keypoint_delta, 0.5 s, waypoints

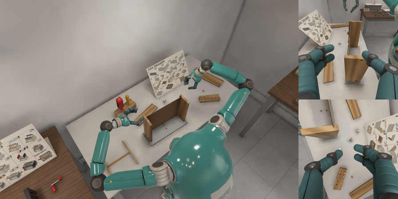R 270 1067 923, -35 93 7, -44 -23 87, 23, tips 0 -21 146, 12 20 146, -12 20 146. L -87 1059 666, 75 35 55, 58 3 -81, 59, tips 0 39 145, 12 -38 146, -12 -38 146. Base. Camera 1403, -1 80 60, 100 2 0

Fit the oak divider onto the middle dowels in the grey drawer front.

R500500500502502496498500504t500499500i500500500m500501500 L500500500503500496497500504t500500500i500500500m500500500 B562501500
